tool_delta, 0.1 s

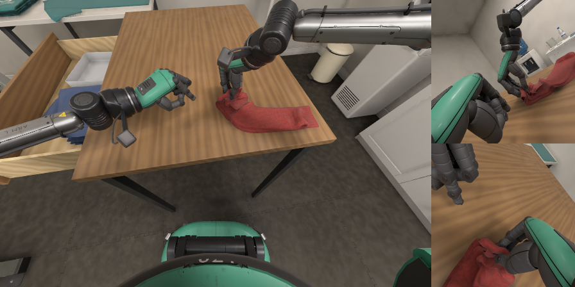R 44 325 373, 3 100 -5, -57 6 82, 1, tips 15 36 125, 21 52 126, 5 52 127, -13 47 122, -28 49 109. L -68 295 324, 58 70 41, -57 71 -41, 0, tips 21 -44 81, 17 -48 125, 6 -44 74, -10 -40 66, -22 -39 60. Base. Head 0 46. Camera 1186, 0 86 51, 100 0 0

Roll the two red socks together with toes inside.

R500499490489500500499t506544474i497476488m500483490r500500500l500501500 L500500500t500500500i500500500m500501500r500500500l500500500 B500500500 E500499
